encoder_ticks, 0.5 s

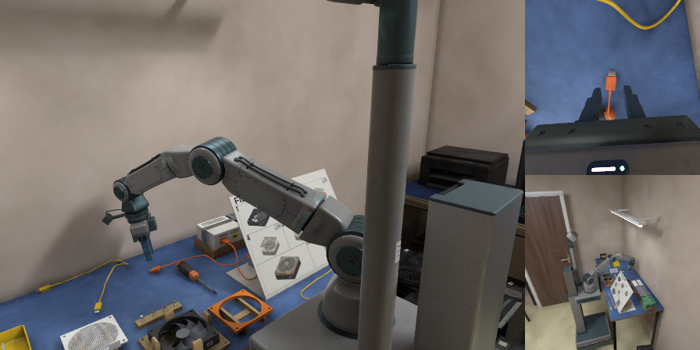R joints -23 60 -7 56 1 71 -44, 680 203 66, -8 -13 -99, 89 -45 -1, 33. Torso joints 558. Base. Camera -327 590 612, 73 -62 -28, -66 -75 -3
1784,2730,1965,2688,2057,2854,1542,33,558,0,0,2048

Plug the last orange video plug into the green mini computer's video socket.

1764,2911,1913,2437,2033,3091,1679,33,558,0,0,2048
